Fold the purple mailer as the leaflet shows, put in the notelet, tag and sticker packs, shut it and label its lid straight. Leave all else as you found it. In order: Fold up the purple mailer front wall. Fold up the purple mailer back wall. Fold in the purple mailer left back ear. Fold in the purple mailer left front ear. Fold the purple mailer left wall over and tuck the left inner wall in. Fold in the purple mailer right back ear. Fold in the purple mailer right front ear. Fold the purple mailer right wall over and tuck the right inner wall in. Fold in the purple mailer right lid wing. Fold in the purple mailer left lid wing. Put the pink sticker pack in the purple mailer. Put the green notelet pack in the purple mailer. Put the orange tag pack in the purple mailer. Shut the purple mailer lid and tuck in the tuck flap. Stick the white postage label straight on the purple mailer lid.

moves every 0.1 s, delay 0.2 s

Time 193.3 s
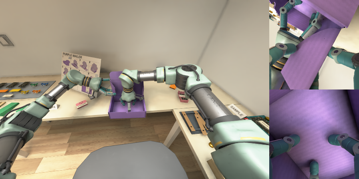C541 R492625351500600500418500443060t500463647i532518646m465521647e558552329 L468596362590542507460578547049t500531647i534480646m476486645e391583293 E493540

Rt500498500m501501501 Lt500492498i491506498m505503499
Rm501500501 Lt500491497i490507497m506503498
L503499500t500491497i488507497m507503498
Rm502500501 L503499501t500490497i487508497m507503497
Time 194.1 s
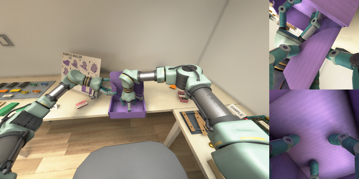C541 R491625351499600500418499443060t500462646i532518646m466520647e558552329 L469596363590542507460578547034t500524645i526485645m482491643e391583293 E493540

Rt500509498i489494497m512493497 L501498502t500488496i490506496m510505496
Rt500504500i499499500m504497500 Lt500489496i489506496m511505496
Rt500501501i505503502m497501501 L500498501t500490497i489506496m510505496
Rt500499502i507504503m495503503 Lt500491497i489506496m510505496
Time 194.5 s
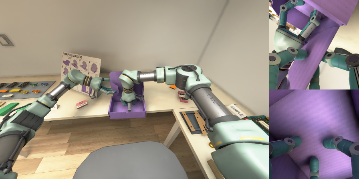C541 R492626351501600502418502443038t500468644i520512643m478513643e557552329 L469596363590542507460578547016t500515643i518490642m489495641e392583294 E493540

Rt500498502i507504503m494504503 L499499500t500490497i488506495m510505495
Rt500498502i507504503m493504503 Lt500490496i488507494m511505494
Rt500498501i507505502 Lt500489495i488507493m512506493
Rt500497501i507505502m493504502 Lt500488494i487508492m513507492
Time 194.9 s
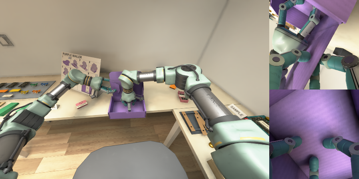C541 R492626351501600502418502443041t500467645i523513644m477513644e557552329 L469596364590542507460578547004t500509642i512493642m494498640e392583294 E493540

Rm493505502 Lt500487494i485508492m514507491
Ri507504502 Lt500486493i484509491m515508490
L499499499t500490494i487507492m512506492
Rm494504502 L496499499t500507500i501500499m496497500
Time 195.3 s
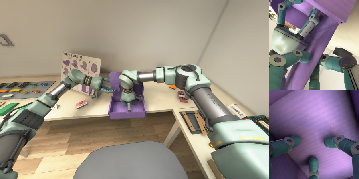C541 R492626351500600501418501443046t500466645i526514644m474514644e557552329 L469596364590542507460578547002t500507643i512493642m495497641e392582294 E493540

L491499498t500528503i519489503m476485505
L484500497t500534503i526485504m467480505
L476499496500497500500t500532502i527485503m467480504
L469500495500494500500t500515500i521488501m482490501
L462499493500489500500t500505500i510494500m494497500e476506477
